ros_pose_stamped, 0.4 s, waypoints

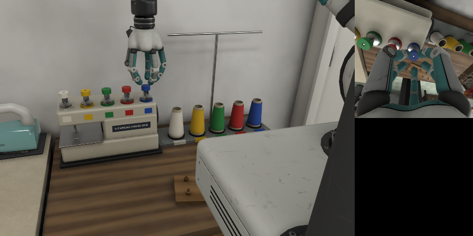R 678 195 250, 0 0 -100, -60 -80 0, 37, tips 0 -27 146, 25 -8 146, 16 21 146, -14 22 146, -26 -8 146. Base. Camera -156 340 524, 86 -26 -44, -28 -96 2
pose: {position: {x: 0.6775, y: 0.1948, z: 0.2498}, orientation: {x: 0.950, y: -0.314, z: -0.001, w: 0.001}}
gripper: {position: 0.0374}
thumb: {thumb_x: 0.0000, thumb_y: -0.0270, thumb_z: 0.1463}
index: {index_x: 0.0250, index_y: -0.0082, index_z: 0.1458}
middle: {middle_x: 0.0163, middle_y: 0.0215, middle_z: 0.1463}
ring: {ring_x: -0.0144, ring_y: 0.0219, ring_z: 0.1463}
little: {little_x: -0.0256, little_y: -0.0080, little_z: 0.1465}
base: {forward: 0.0000, left: 0.0000, turn_left: 0.000}

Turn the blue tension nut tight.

pose: {position: {x: 0.6093, y: 0.1934, z: 0.2870}, orientation: {x: 0.950, y: -0.314, z: -0.002, w: 0.001}}
gripper: {position: 0.0676}
thumb: {thumb_x: 0.0000, thumb_y: -0.0430, thumb_z: 0.1469}
index: {index_x: 0.0412, index_y: -0.0138, index_z: 0.1466}
middle: {middle_x: 0.0257, middle_y: 0.0350, middle_z: 0.1467}
ring: {ring_x: -0.0252, ring_y: 0.0347, ring_z: 0.1468}
little: {little_x: -0.0410, little_y: -0.0134, little_z: 0.1470}
base: {forward: 0.0002, left: 0.0000, turn_left: 0.000}
